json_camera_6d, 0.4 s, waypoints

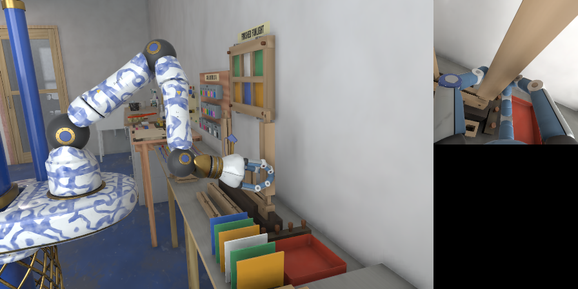R 146 87 829, 93 16 32, 28 22 -94, 21, tips 0 -41 146, 4 6 144, -6 6 144. Base. Camera 1263, -4 -97 -22
{"arm": {"position": [0.146, 0.087, 0.829], "rotation": [0.222, -0.962, -0.156, 0.278, 0.216, -0.936], "gripper": 0.021, "thumb": [0.000, -0.041, 0.146], "index": [0.004, 0.006, 0.144], "middle": [-0.006, 0.006, 0.144]}, "base": [0.000, 0.000, 0.000]}

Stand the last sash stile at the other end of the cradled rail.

{"arm": {"position": [0.146, 0.101, 0.833], "rotation": [0.222, -0.962, -0.157, 0.279, 0.217, -0.936], "gripper": 0.028, "thumb": [0.000, -0.009, 0.134], "index": [-0.025, -0.015, 0.115], "middle": [0.025, -0.014, 0.114]}, "base": [0.000, 0.000, 0.000]}
